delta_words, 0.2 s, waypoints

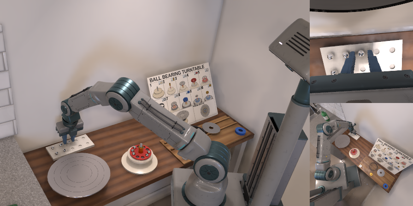R -295 1026 1214, -12 98 18, 81 0 58, 28. Base. Camera 1060, 6 54 84, 99 -10 0

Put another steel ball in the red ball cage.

R left 1 down 7 tipaway 0 B500500500
